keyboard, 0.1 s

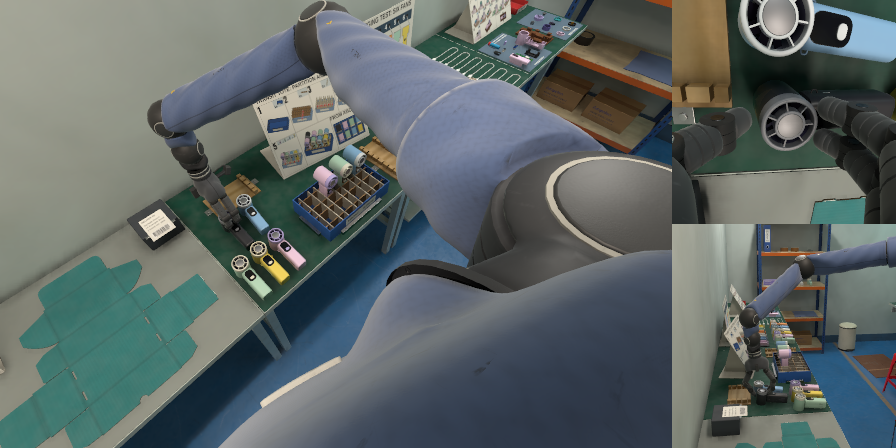R -361 851 600, 10 99 -10, 70 -14 -70, 55, tips 0 -40 176, 15 38 178, -15 38 178. Base. Camera 1722, 0 83 55, 100 0 0

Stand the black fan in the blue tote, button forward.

> x1
